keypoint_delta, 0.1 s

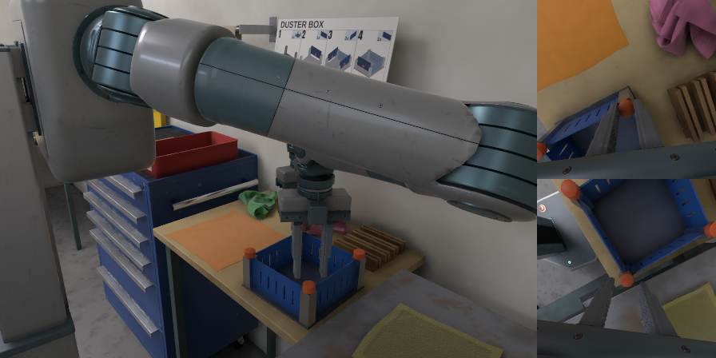R 86 444 663, -1 100 0, 100 1 9, 41. L 89 481 919, 1 100 0, 91 -1 43, 25. Base. Camera 1428, 0 36 93, 100 -1 0

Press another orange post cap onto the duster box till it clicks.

R500500500500500500500500500 L500501501491500496508499504 B500500500
